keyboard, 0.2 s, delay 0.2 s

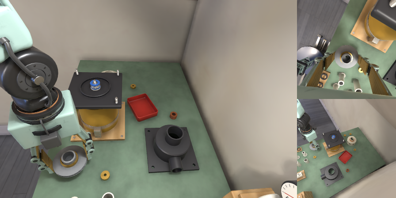R -197 519 242, 1 100 1, 91 -1 42, 97. Camera 581, 7 70 71, 100 -9 0

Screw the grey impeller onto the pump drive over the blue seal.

> d2 r50 w8 q15 x10
